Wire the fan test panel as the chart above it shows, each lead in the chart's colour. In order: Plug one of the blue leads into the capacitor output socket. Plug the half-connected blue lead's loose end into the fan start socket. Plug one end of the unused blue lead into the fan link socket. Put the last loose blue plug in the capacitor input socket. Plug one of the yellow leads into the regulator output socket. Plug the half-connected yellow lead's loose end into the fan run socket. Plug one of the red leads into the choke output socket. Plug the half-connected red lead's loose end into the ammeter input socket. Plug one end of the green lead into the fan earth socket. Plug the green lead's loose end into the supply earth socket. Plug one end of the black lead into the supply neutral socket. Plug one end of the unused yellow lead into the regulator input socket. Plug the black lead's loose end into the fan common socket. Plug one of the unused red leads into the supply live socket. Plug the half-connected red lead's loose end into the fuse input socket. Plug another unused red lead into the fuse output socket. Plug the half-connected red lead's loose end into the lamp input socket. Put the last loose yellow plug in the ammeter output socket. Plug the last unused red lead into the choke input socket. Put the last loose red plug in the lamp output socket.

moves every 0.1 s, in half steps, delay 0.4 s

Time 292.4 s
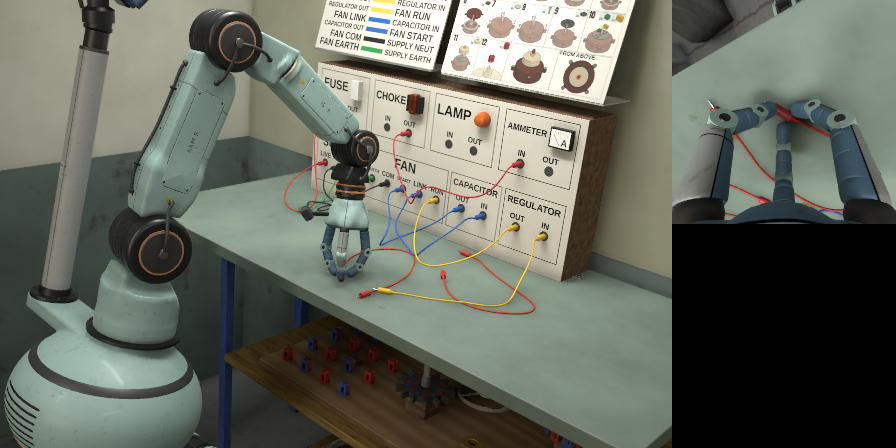C519 R511649609497598480514520597019t500482646i515509647m484509646e453535586

Rt500499501
R499504497
R499506497
hold
R501506498
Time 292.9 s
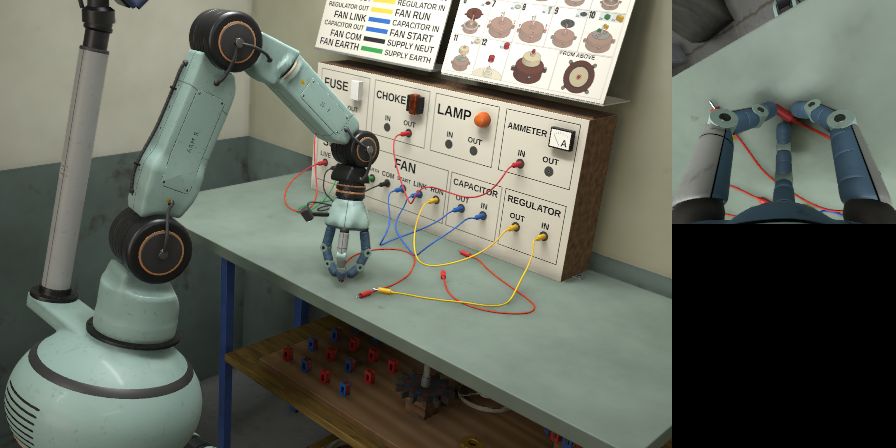C519 R511649609497598480514520597019t500483646i515509647m484509646e453535586

hold
hold
hold
R500506500496500500500i495497500m504498500
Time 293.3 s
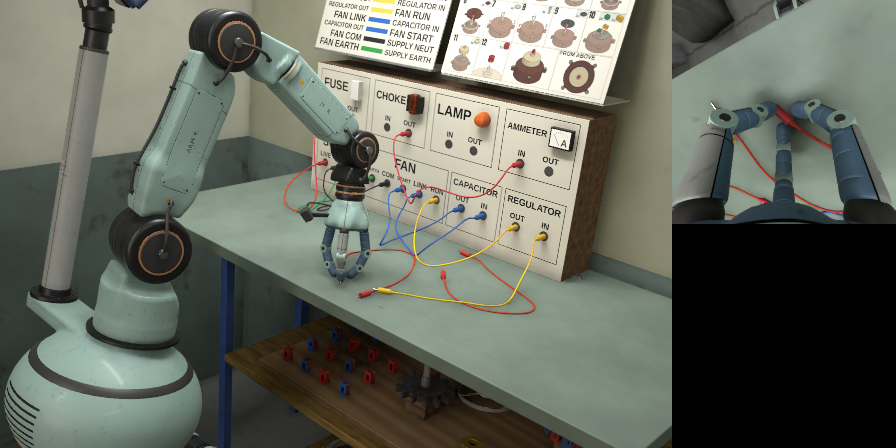C519 R511649608497598480514520597020t500482647i515509647m484509646e453535586

R500508500491500500500
Rt500499500m504498500
R499506497i495497500m504498500
Rt500503499i496498498m504498498
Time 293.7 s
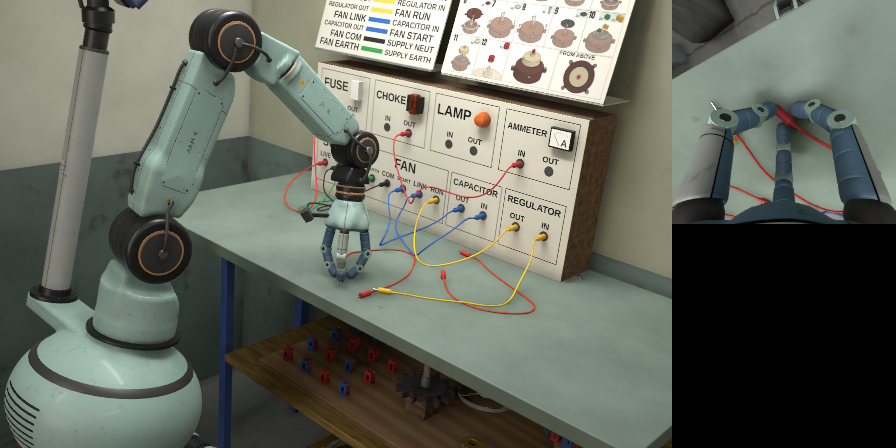C519 R511649608497598480514520597019t500483646i515509647m484509646e453535586

Rt500506498i493497496m506497496
R499502497t500506498i493496495m507496495
R499498497m507496496
R500490500i492495495
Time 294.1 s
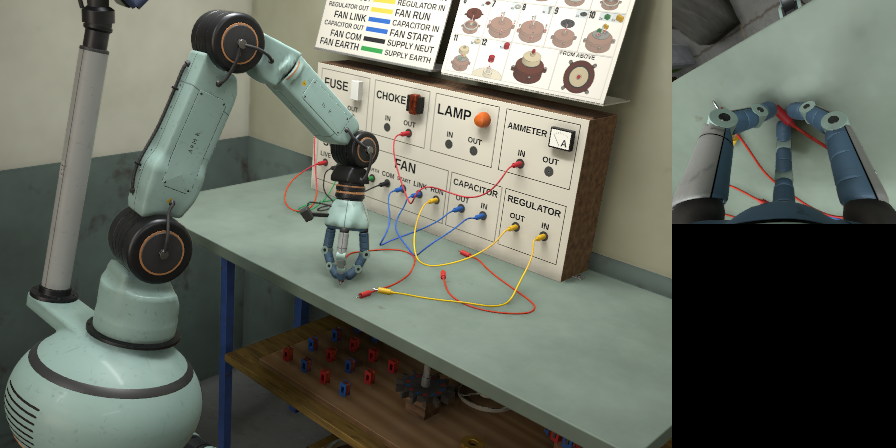C519 R511649608497597476514524596014t500483646i511506647m487507647e454535587

R500480500t500506498i491495495m508495496
R500476500t500505498i490496495m510496495
R501476498i489496495m512496494
R500484500t500505498i488496494m513496494
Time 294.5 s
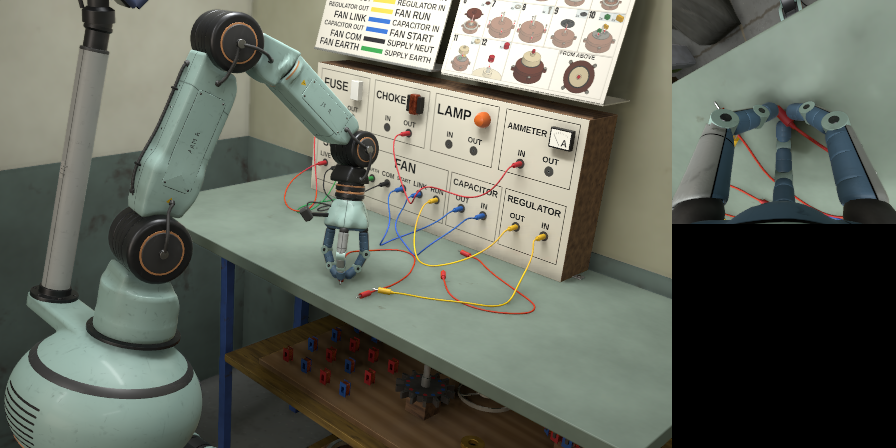C519 R511649608496597476514524596011t500485646i511505646m488506646e453535587

R500494500i487496493m514495493
Rt500506497i486495492m515495492
Ri485495492
R499498502t500506497i484495491m516494491
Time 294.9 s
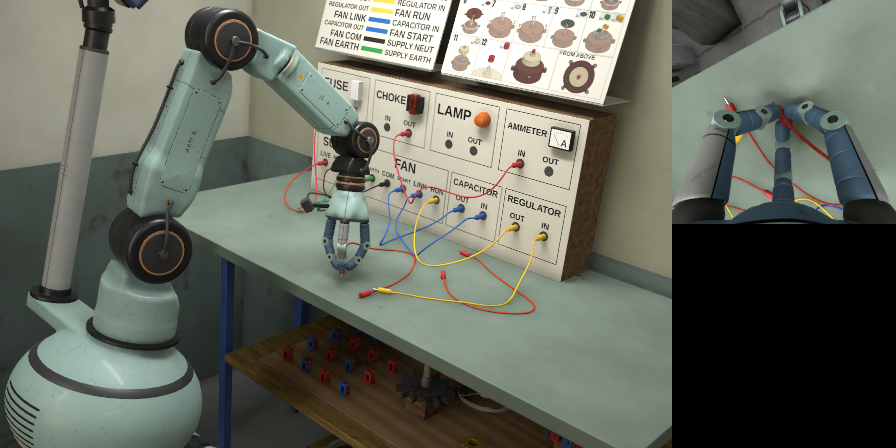C519 R511644607497597477514524596008t500487645i510504646m488505645e451534586

R498484514497498501500
R495468533496492500500m517494491
R491456562491478496500
R485446588483464494500i483496491m517495491
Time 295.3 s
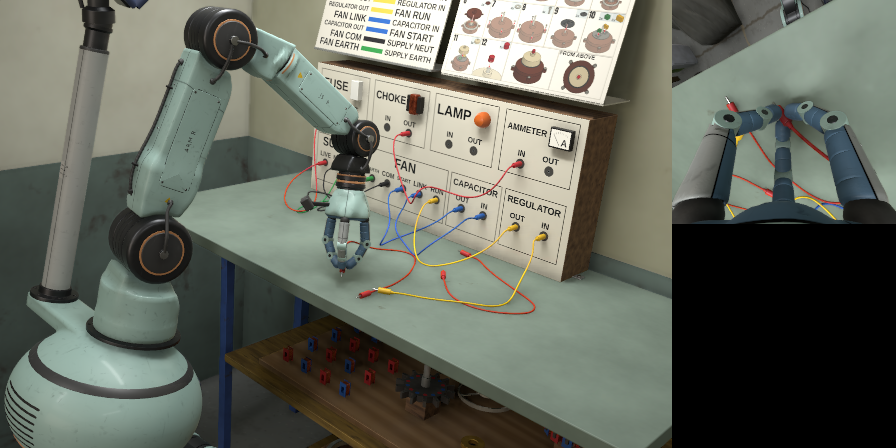C519 R511644608497597476514524596007t500488644i510504645m488505645e451534585

R482446600477452492500
R483452602474446490500
R484454601472442489500
R482458600470440488500i483496490m517495490
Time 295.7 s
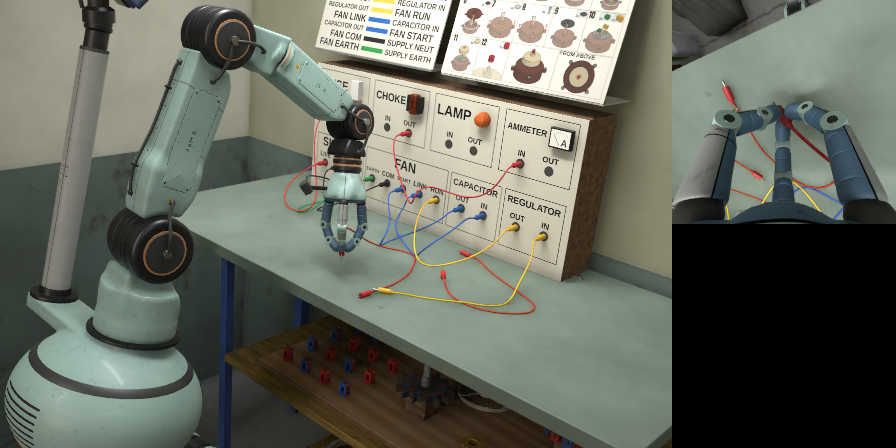C519 R510636617501596471504529596007t500488644i510504645m489505645e450534586

R483460598470436488500
R485464593469436490500
R486466591468436489500t500505498
R487468589468434487500i482497490m517496491
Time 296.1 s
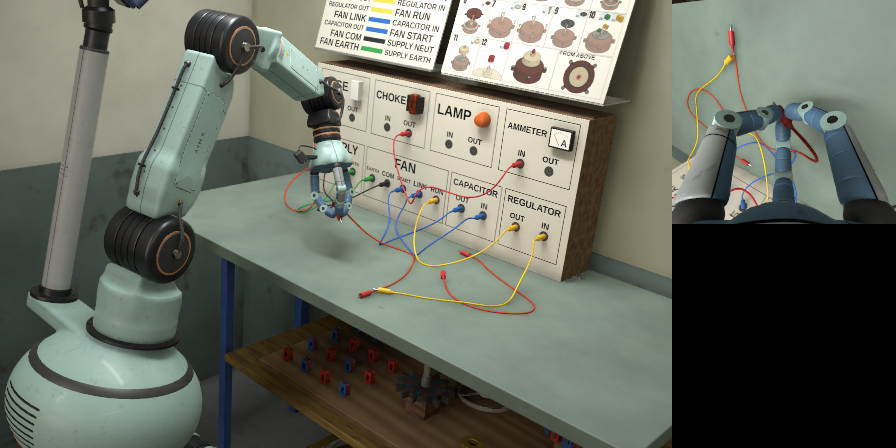C519 R507625639523587457470548582007t500489644i510504646m489505645e450537595

R487468589468434487500t500504498
R487468589468434487500
R487470589468432487500i483497491
R490470588468432487500
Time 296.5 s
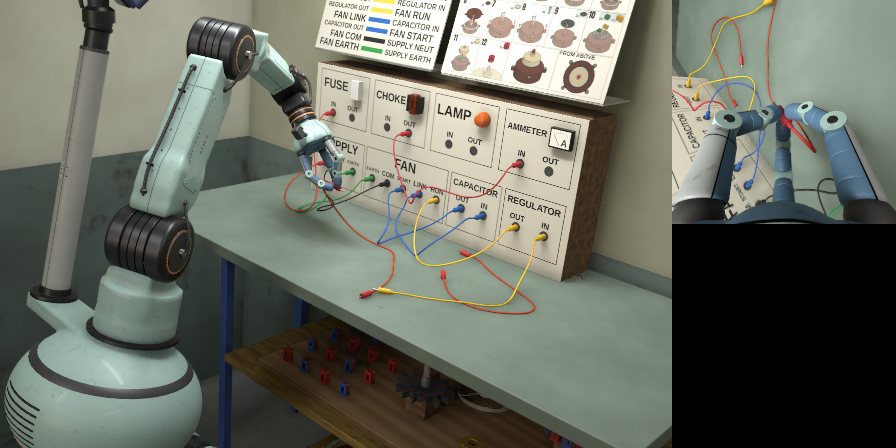C519 R504616659551574456443567547007t500489644i510504645m489505645e448541606

R492470587470436488500
R493470590470436488500i482497490
R494470592470436488500t500503498m518496490
R495470595472438489500
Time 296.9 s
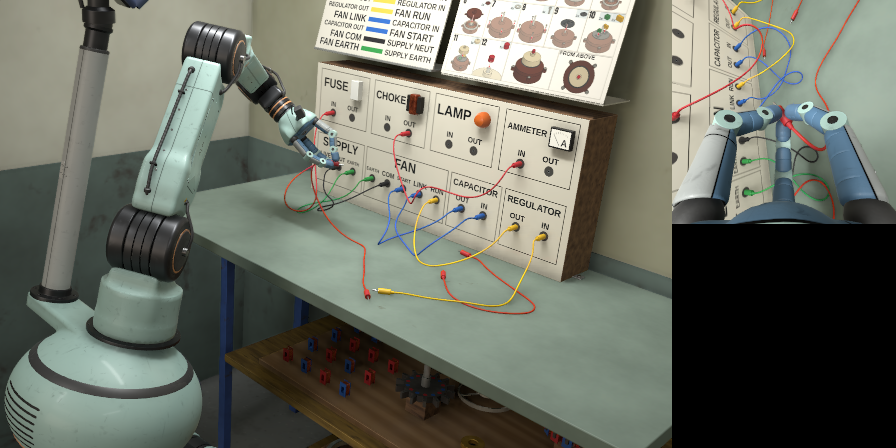C519 R502609679576559472438578498007t500489644i509505645m488506645e444544614

R501472598474442490500
R505474602475444488500t500503499
R514478602478450490500
R521484596481458493500
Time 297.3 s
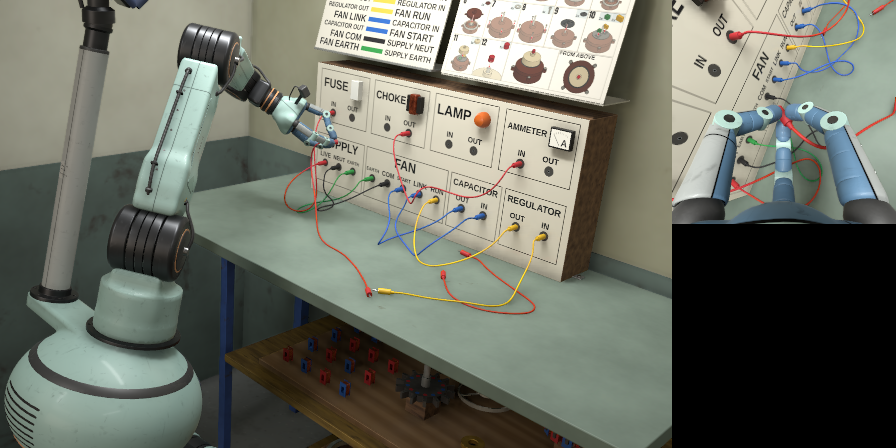C519 R501602700587549499456577453007t500489644i509505645m489506645e441546617

R525492569488472497500t500502499i482498490
R524500538496486498500
R517500517
hold
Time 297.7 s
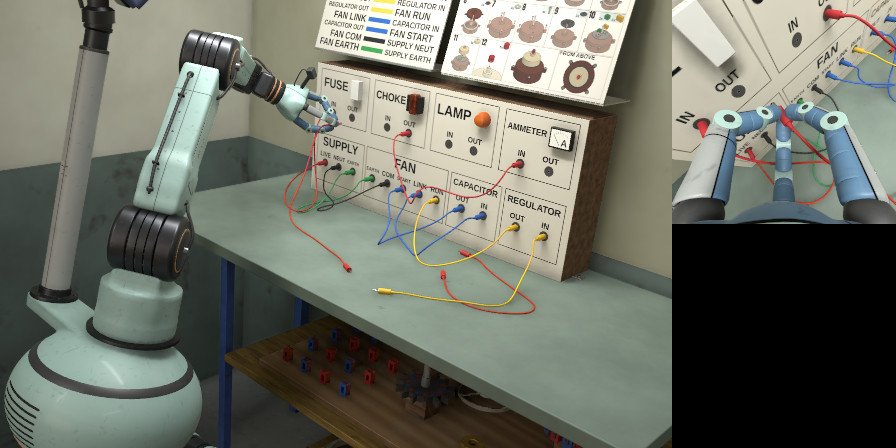C519 R502596722586545524485568428007t500489644i509505645m489506645e441549621

hold
Rm519496490
hold
hold
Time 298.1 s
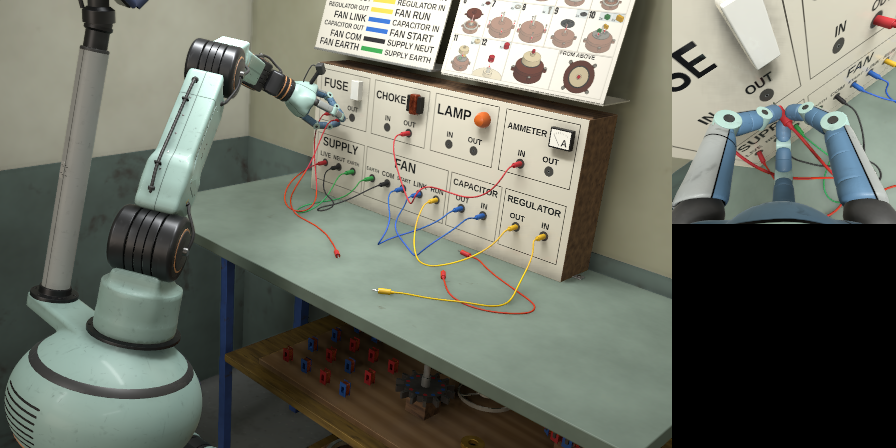C519 R506596730584545530492565424007t500489644i509505646m489506645e443554626

R506500505501498498500t500501500
R512496512
R514498513500498500500
R508500511m519497490
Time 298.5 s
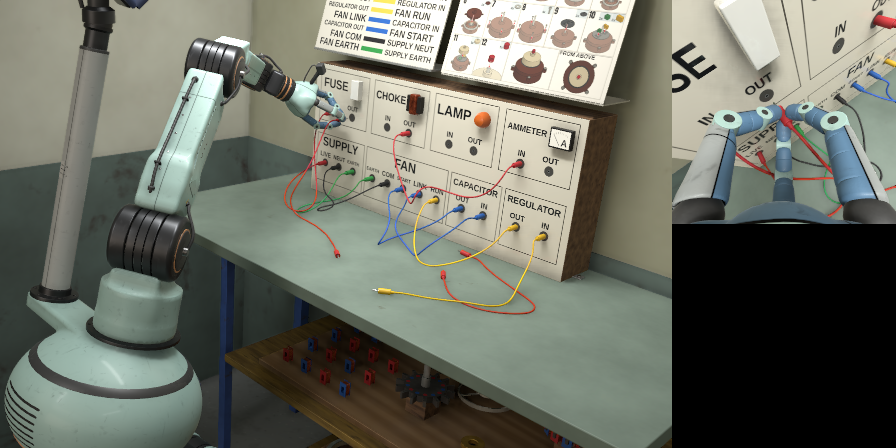C519 R506596730584545530492565425007t500489644i509505646m489506645e443553626

R506504507
R505504504
R505504504
R505500504
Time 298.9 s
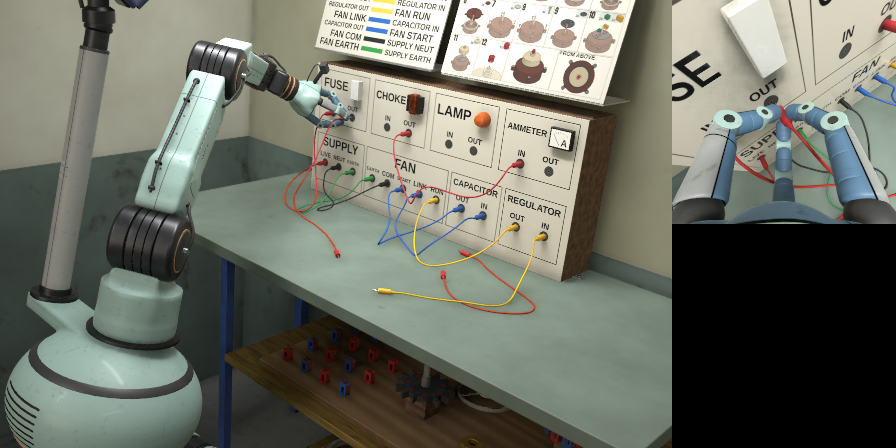C519 R508595732584544531494565425007t500488645i509505646m489506645e443555627

R506500505
R508500506
Ri481497490
hold
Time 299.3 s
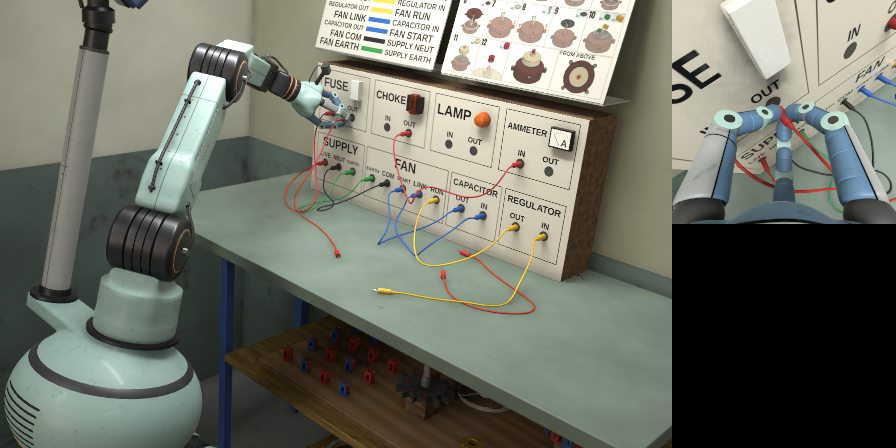C519 R509596733584544531494566425007t500489644i510505646m489507645e444556628

R504502502
hold
Ri478495487m522493486
R506500505t500509495i471491479m529488478
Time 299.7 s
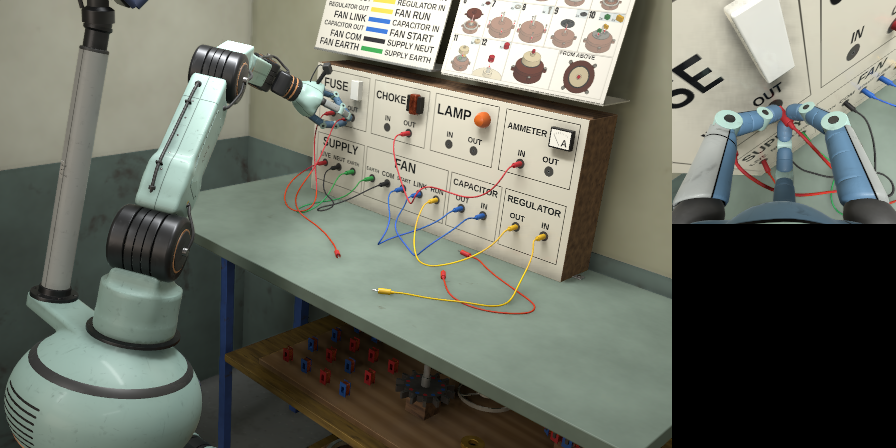C519 R510596734584544531494566425007t500489644i510505646m489507645e444557629

R513502510t500513493i467488474m533486473
R517502515
R520502518t500510495i467489475m530487477
R517502515i468490476
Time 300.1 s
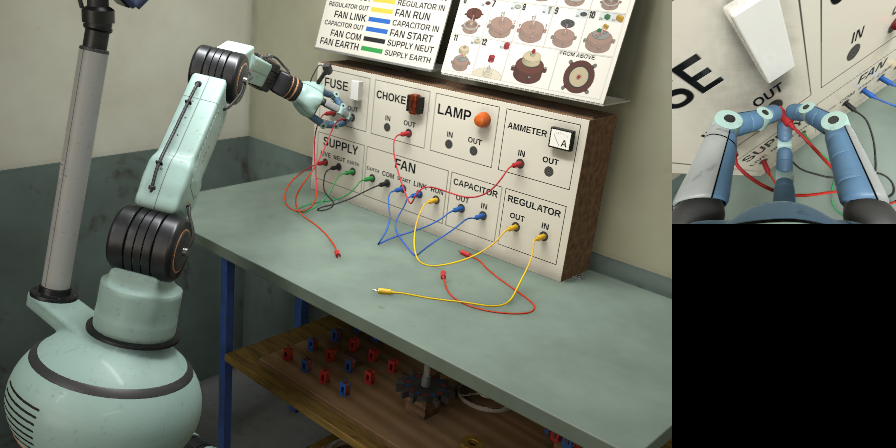C519 R510596734584544532494566425007t500489644i510505646m490507645e444557629

R515502509t500514490i472483477m527482479
R513504506
R506504501t500513491
R504504497i472486478
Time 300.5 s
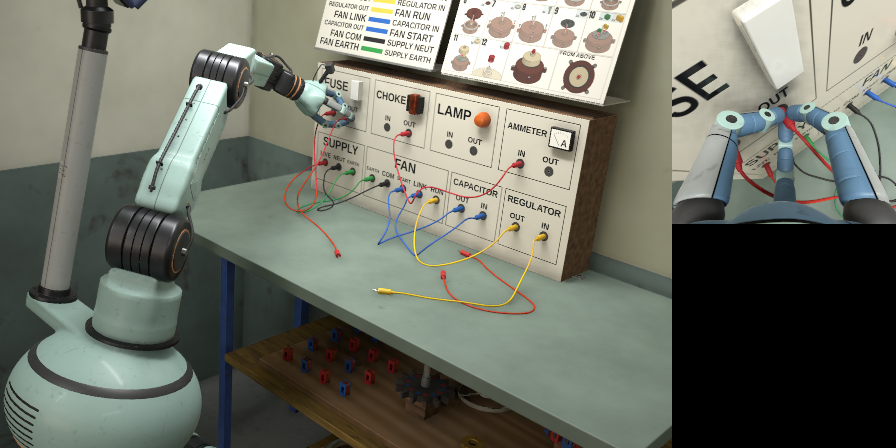C519 R511596736584544531493565425005t500493642i509507645m490509645e445559631

R502502496
R502502496i472488479m527484479
hold
hold
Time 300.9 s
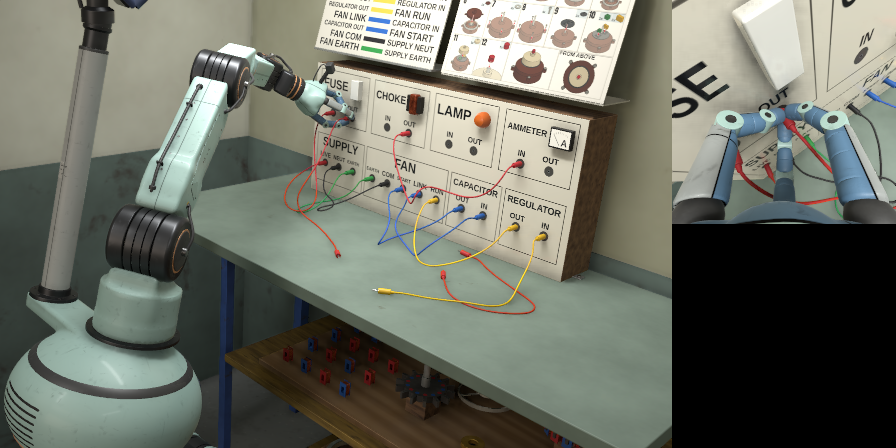C519 R511596736584544532494566425004t500493641i510503645m489507645e445559631

hold
R502502496t500515491i471490479
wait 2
Rt500511493i478491485m522489485
R503502499t500504498i492497496m508496496
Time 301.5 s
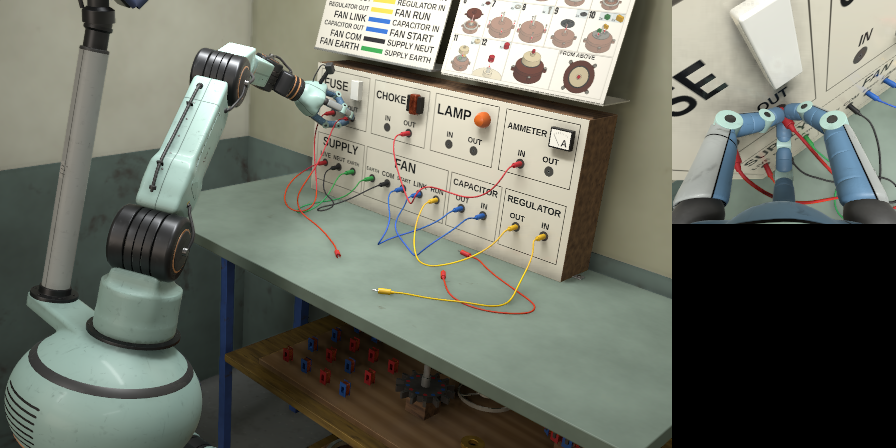C519 R511596736584544532494566425004t500492642i509503645m489506645e445558631

Rt500499500i501501500m499500500
hold
R500502496t500498500i502501500m498501500
R493500490t500496500i503502499m497502499
R479494484502502501500
R464488474504508502500m498501500
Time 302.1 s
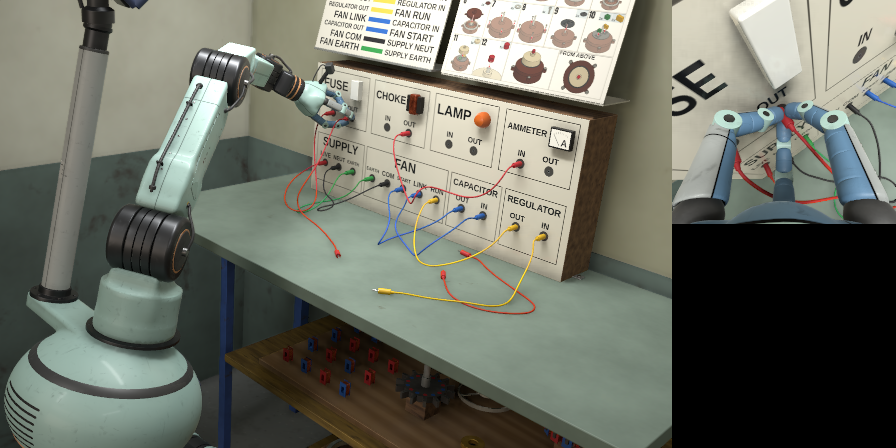C519 R511596736584544532494566425008t500490642i511504646m487507646e445558631

R448488451510522507500t500498501i504503501m498501501
R443494429516536512500t500496503i504504502m498502502
R452504414522548515500t500495503i504504501m498502501
R470516409525556516500t500495503i502503501
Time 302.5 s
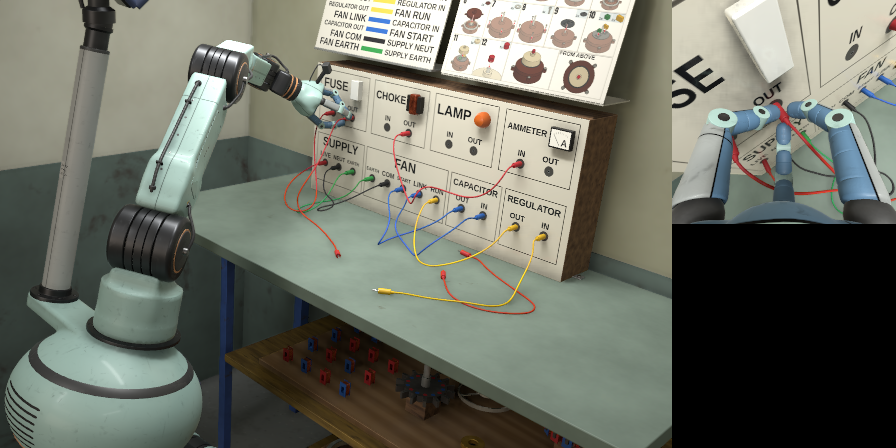C519 R508595733584544531493566426014t500486642i514505645m485508645e444556629

R485526409529562518500
R493532411529564518500t500498501
R503532413528564520500
R509534416528564520500
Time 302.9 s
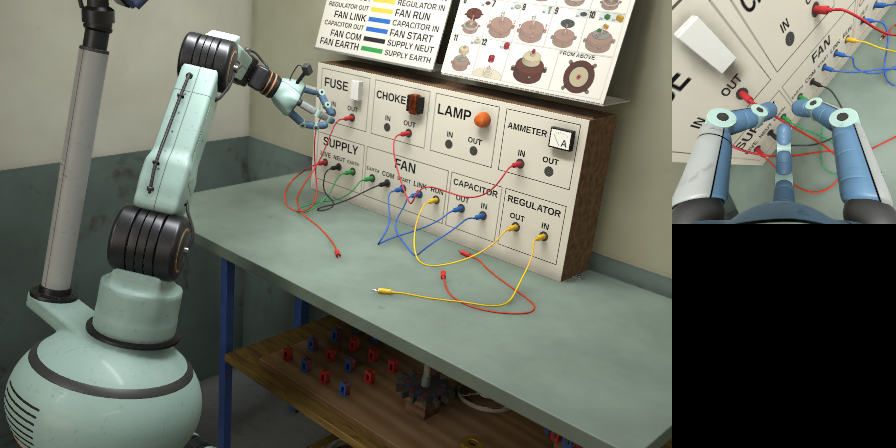C519 R498595717587548514468574441023t500482645i518509646m483510646e440551623

R514536418530566521500t500506498i493496497m506496498
R515536421532568522500t500503500i497499500m502499500
R519536423532568522500t500507497i491495496m508495496
R520538423531566519500t500498501i502501501m498501501
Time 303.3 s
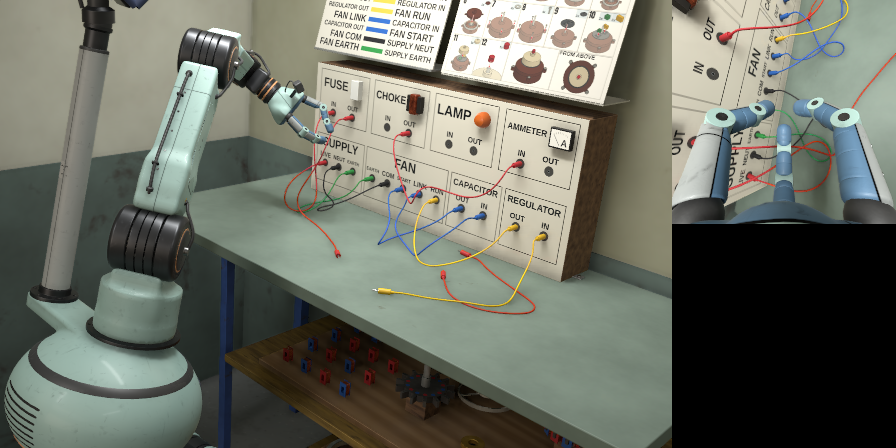C519 R497601697579559487439577479025t500479647i518510647m482510646e440548621

R524540425529564518500t500498501i502501501m498501501
R527542424528564520500
R530546421530564521500m499501501
R532550422531562519500
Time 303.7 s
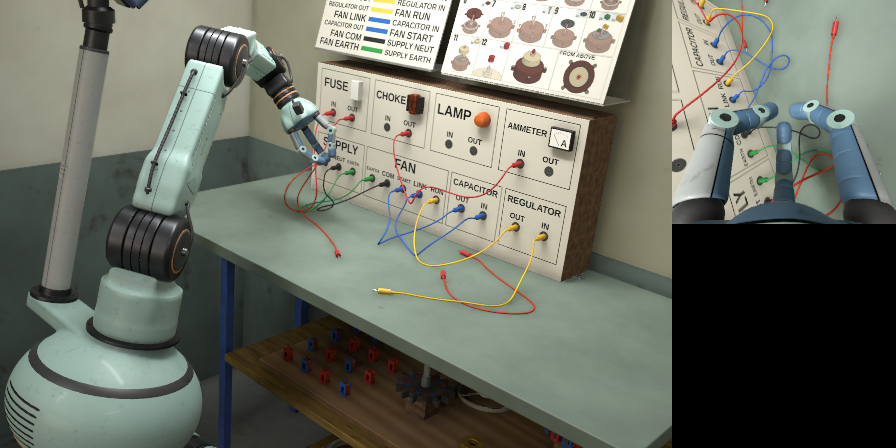C519 R500610680558575469431566530013t500485645i512507644m487507644e445546616

R536554424529558518500
R538562427527556517500
R538572438524550515500
R532576451521542512500
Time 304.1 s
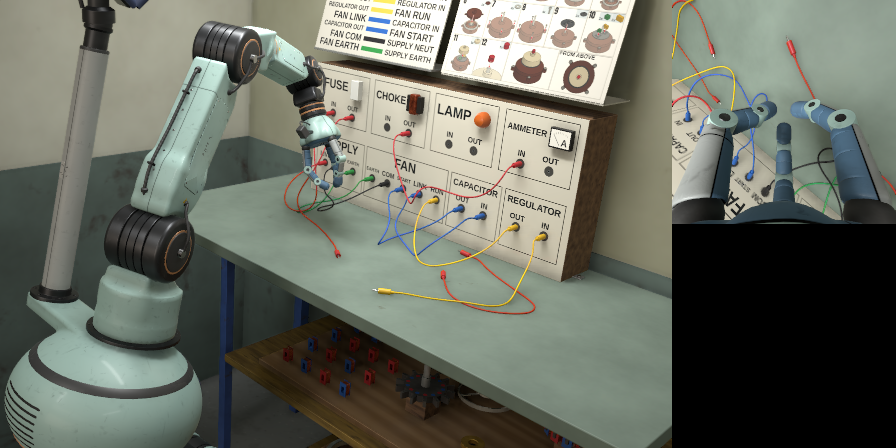C519 R505620663530589466448545572020t500482646i515509646m484509646e451543608

R516560470512526508500
R503542484505512503500
R498520495
R498506499500500500500
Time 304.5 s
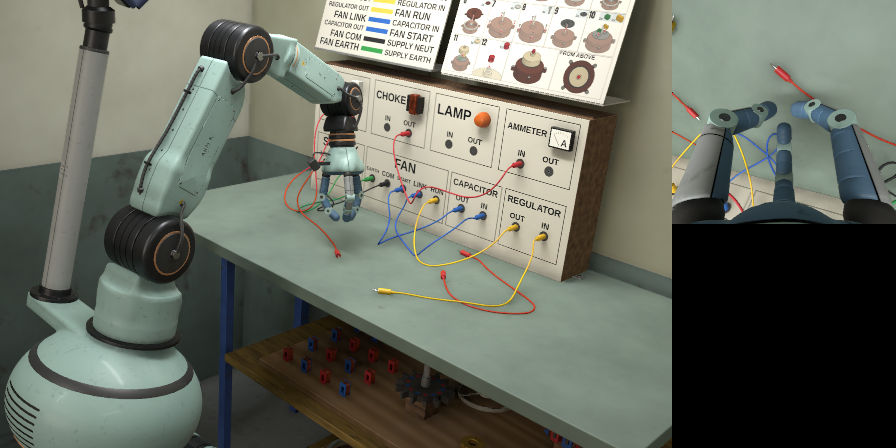C519 R512635649507597477478524594020t500482646i515509646m484509646e456541600

hold
hold
R488510488
R476518476
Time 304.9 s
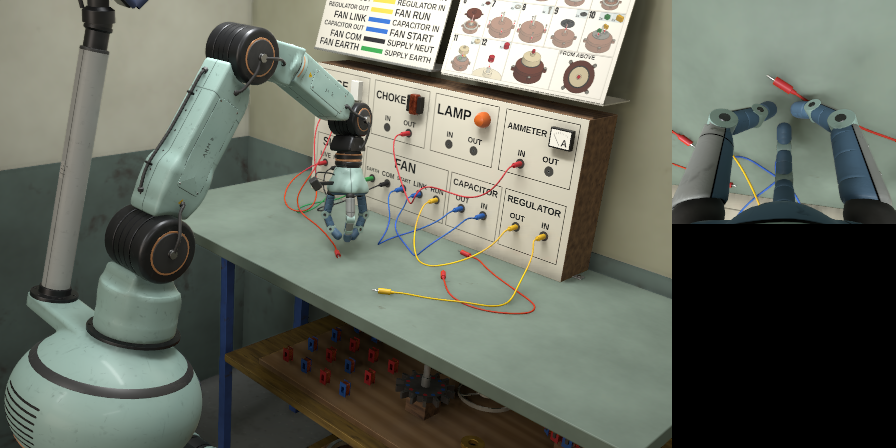C519 R513642645503598481486520597020t500482646i515509646m484509646e459542600

R477520478
R486518487500498500500
R495518496
R499514497
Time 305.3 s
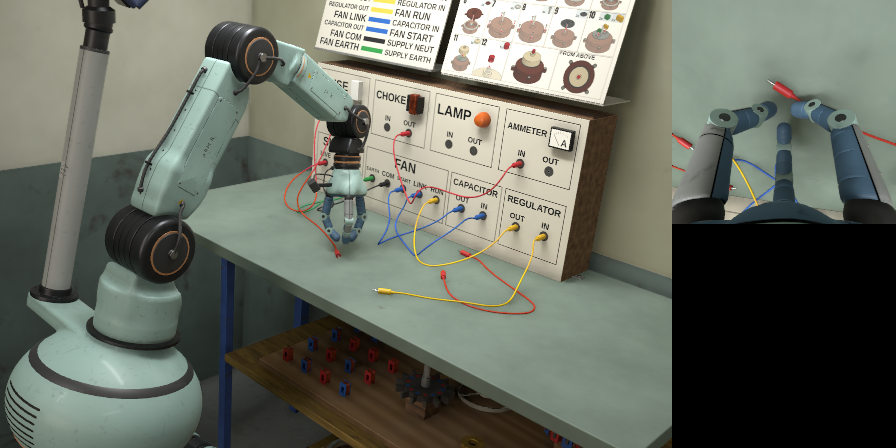C519 R511644644503598480486520597020t500482646i515509646m484509646e458541599

R500510500
R500506500
R500504500
hold
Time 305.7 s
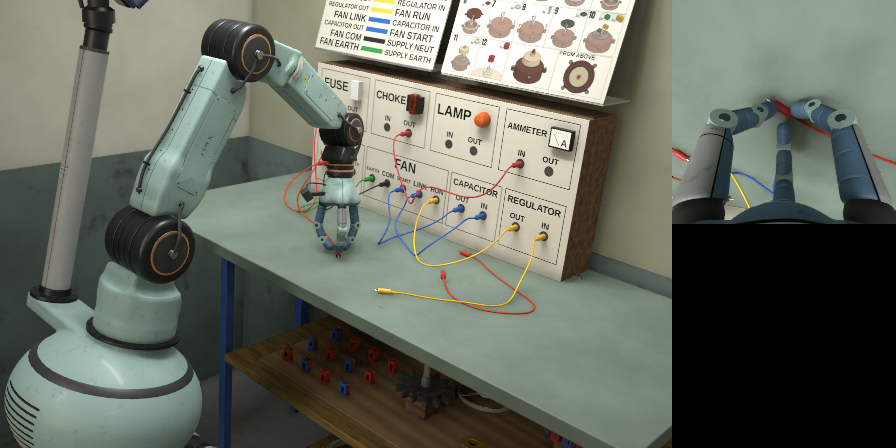C519 R509648641503598480485520597020t500482646i515509646m484509646e457540598

hold
R501502498
hold
R500504496
R500504496t500499501
R502504496
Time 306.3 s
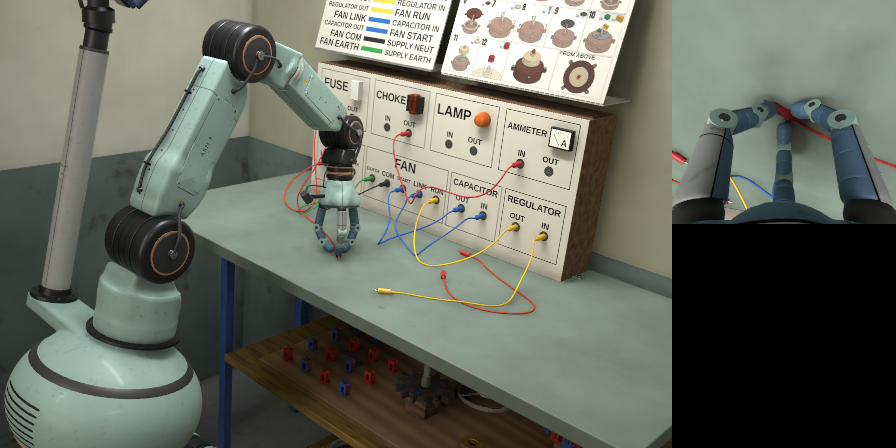C519 R509649641503598480485520597020t500482646i515509646m484509646e457541599

R501504498
R501506498
hold
hold
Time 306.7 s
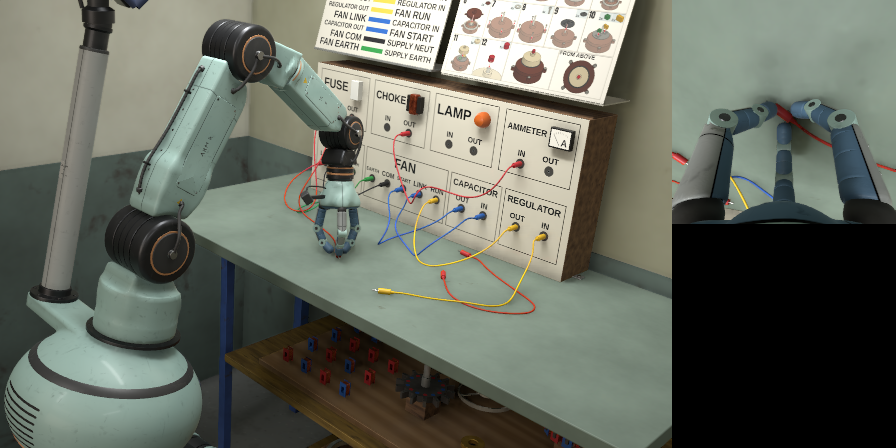C519 R509649640503598480485520597019t500482646i515509646m484509646e457541598

Rt500499501
hold
hold
hold
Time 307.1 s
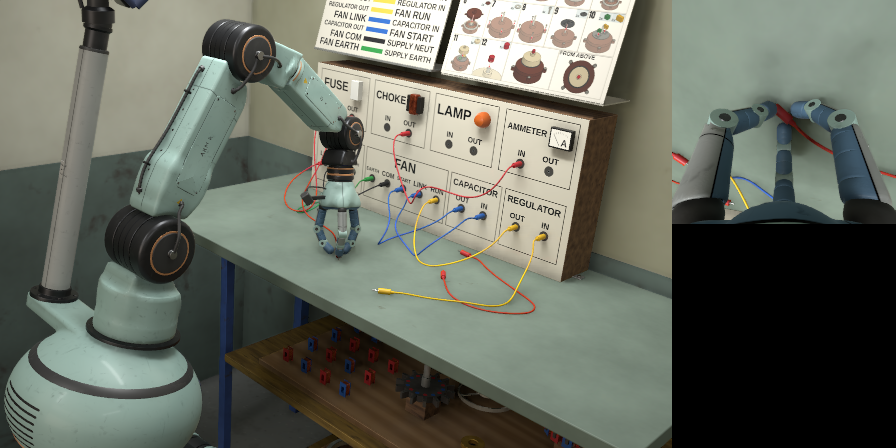C519 R509649640503598480485520597020t500482646i515509646m484509646e457541598

hold
R501506498496500500500i497498500m504498500
R501508498491500500500t500499500
Rt500499500i497498500m504498500
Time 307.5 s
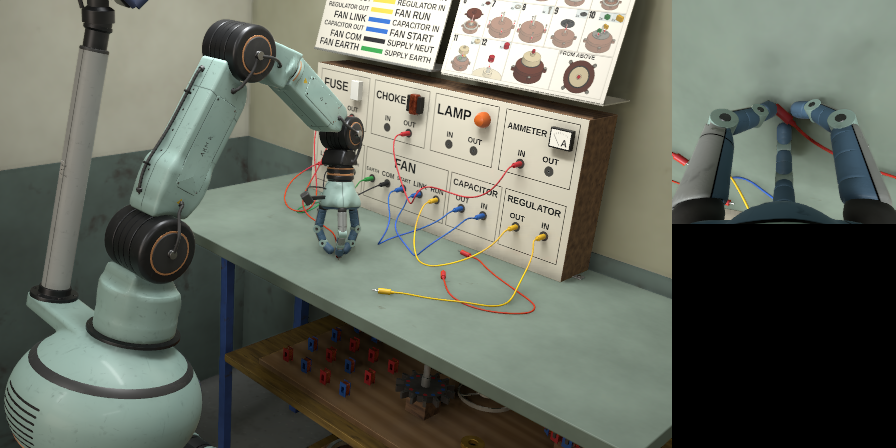C519 R509649640503598480485520597019t500482647i515509646m484509646e457541598

R499506497i496498500m504497500
R499506497m502499500
Rt500502499i495498497m504497497
R501502498t500504498i494497496m506497496
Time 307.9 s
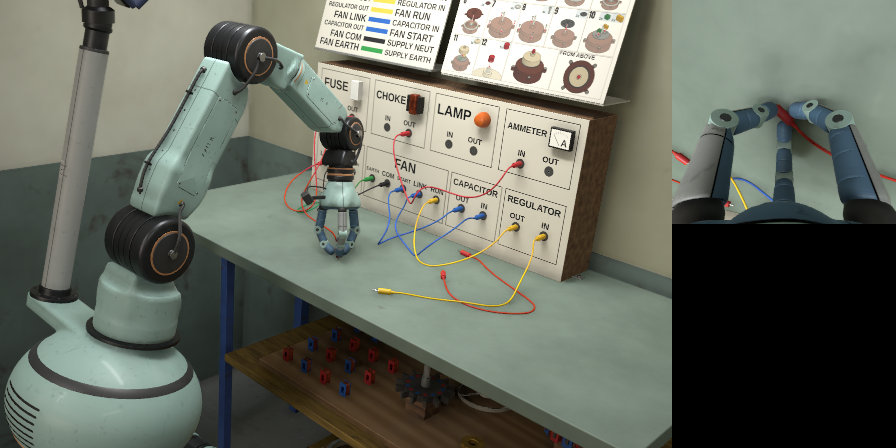C519 R509649640503597476485524596015t500483646i513507646m487508646e458541599

R499496497t500504499
R499488497m506497497
R500480500t500504499i494497497m507497497
R502474501t500504498i492496496m508496496
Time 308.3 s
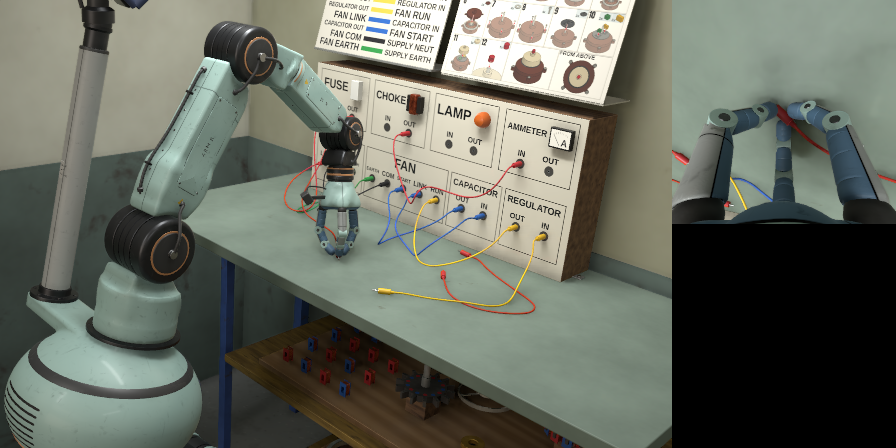C519 R509649640503597476485524596013t500483645i512506646m488506646e458542600

R500474500t500504498i491496495m509496495
R500484500t500504498i490496495m510496495
Rt500505498i489496494m512496494
R500500500i488495494
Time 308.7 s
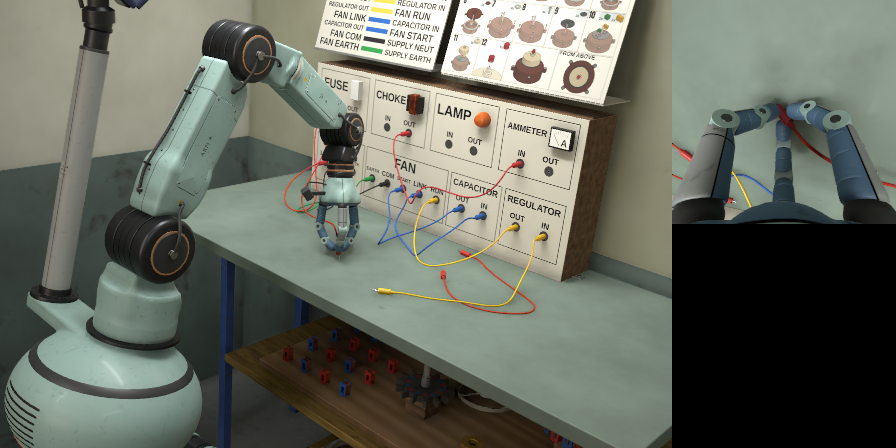C519 R509646640503597476485524596010t500486645i511505645m489506646e457541599

Rt500506497i487495493m513495493
R500496500t500506497i486494492m514494492
R506480505498496499500i485495492m515494492
R517460510495488497500t500506497
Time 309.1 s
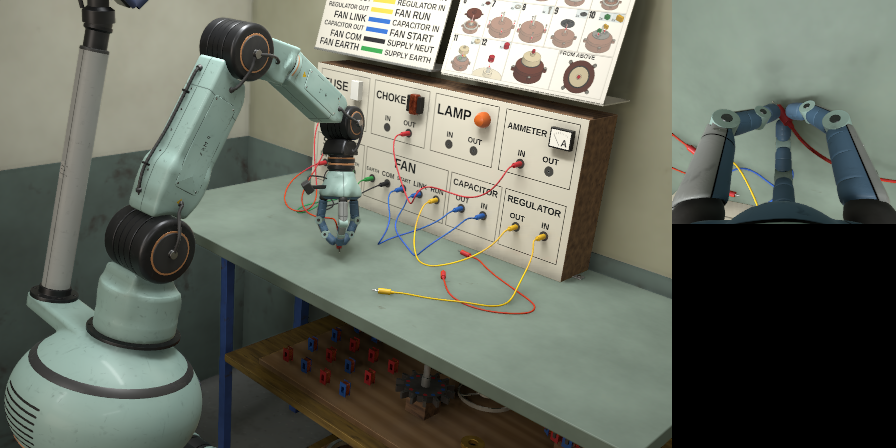C519 R509644640503597476485524596009t500487644i511505645m489505645e456540597

R531440519484468492500m515495492
R545428527474446485500
R546432533468434483500
R545438532465428481500i484495491
